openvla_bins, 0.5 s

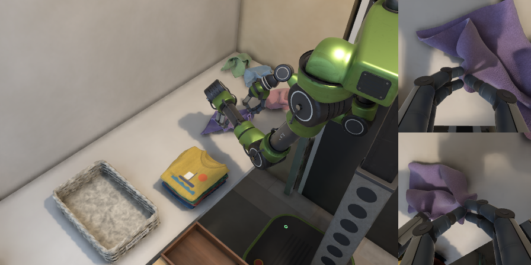R 235 -99 1684, -20 69 70, 98 12 16, 0, tips 0 -7 142, 12 8 144, -12 7 144. L 119 -40 1678, -1 70 72, 74 -48 47, 0, tips 0 8 142, 12 -9 145, -12 -8 145. Base. Camera 2050, 1 -70 -72

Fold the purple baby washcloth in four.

110 105 124 128 128 128 0 128 128 128 128 128 128 128 128 128 113 100 102 128 111 110 0 128 128 128 128 128 128 128 128 128 128 128 128
